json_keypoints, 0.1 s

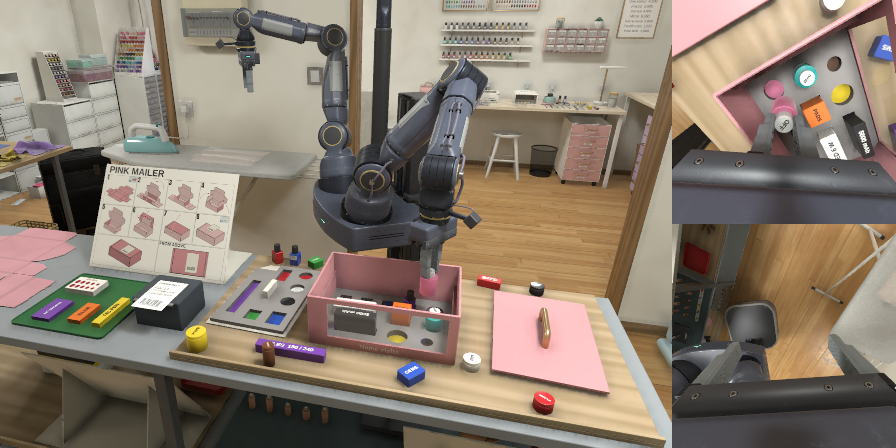R 344 -343 434, 0 0 -100, 0 -100 0, 110. L 67 590 145, 1 0 -100, 89 45 1, 22. Base. Camera 520 1418 655, -25 -88 -40, -96 27 0
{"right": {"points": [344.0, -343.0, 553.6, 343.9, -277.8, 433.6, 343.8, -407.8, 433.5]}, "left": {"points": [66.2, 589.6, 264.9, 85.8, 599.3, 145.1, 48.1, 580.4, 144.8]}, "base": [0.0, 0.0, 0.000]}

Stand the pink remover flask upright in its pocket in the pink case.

{"right": {"points": [343.7, -342.8, 553.7, 343.7, -277.7, 433.8, 343.6, -407.7, 433.6]}, "left": {"points": [46.0, 590.3, 236.7, 55.0, 595.6, 116.8, 37.6, 585.8, 116.7]}}
